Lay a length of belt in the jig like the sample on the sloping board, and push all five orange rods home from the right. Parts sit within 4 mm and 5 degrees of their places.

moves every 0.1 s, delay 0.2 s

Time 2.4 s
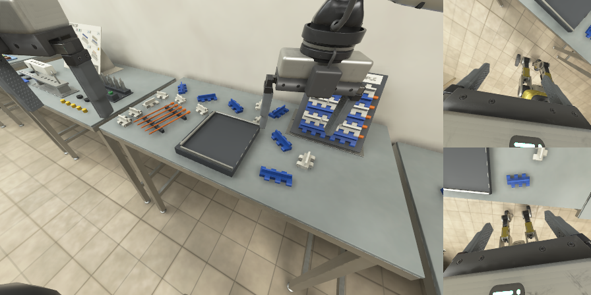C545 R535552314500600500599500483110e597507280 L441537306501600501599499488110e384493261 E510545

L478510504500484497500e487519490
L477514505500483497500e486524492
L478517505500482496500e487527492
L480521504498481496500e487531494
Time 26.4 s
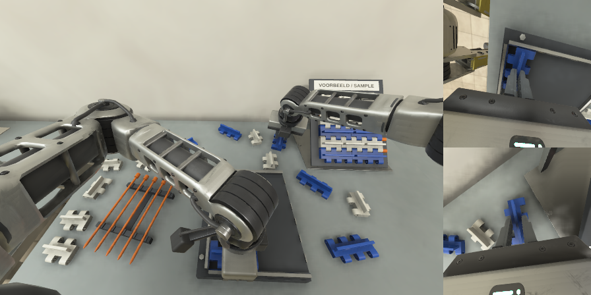C545 R556608372514591538594500465021e585537292 L506602274500600500503500600005e446551314 E510545

L500501500500500500500
R500500500500500500479 L500501500500500500516
hold
hold
R500500500
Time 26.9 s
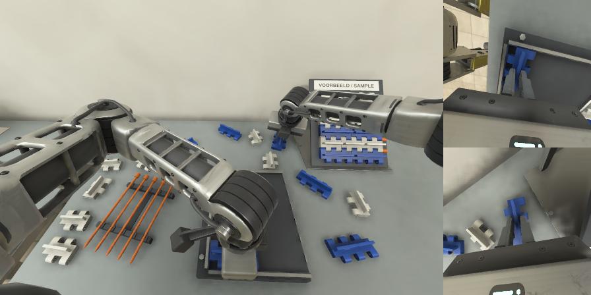C545 R556608372514591538594500465005e585537292 L506602274500600500503500600021e446551314 E510545

R500499500
R500495500 L500494500
R499489498500501500500 L499487500
R498481491500504500500 L495483504
R496475482500507500500 L490482511
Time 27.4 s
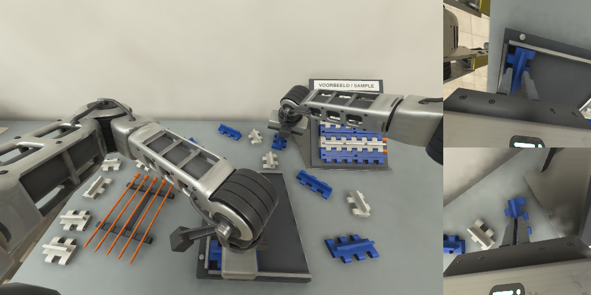C545 R556606371515591538593500464005e585536292 L506600274500600500503500600021e447550314 E510545

R493474471500510500500 L480485522
R491477462500514500500 L470488530
R490482457500516500500 L463491534
R489485455499517500500 L459493534
